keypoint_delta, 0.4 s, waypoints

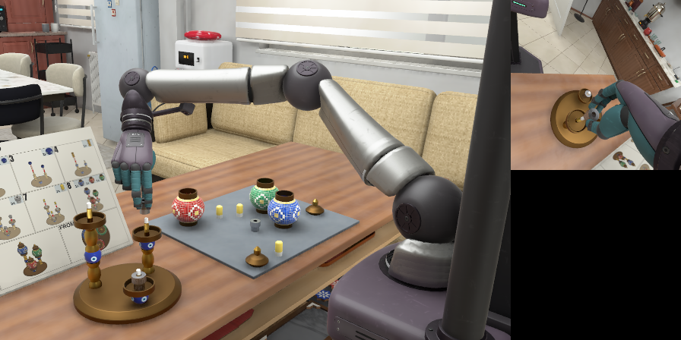R -212 384 957, 0 100 -1, 10 -1 -99, 19, tips 16 28 124, 24 61 126, 6 62 126, -10 43 56, -22 41 51. Base. Camera 566, 1 31 95, 100 -2 0

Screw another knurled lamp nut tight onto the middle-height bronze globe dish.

R501500500501500487498500517t501510498i499495499m500494498r500500500l500500500 B500500500
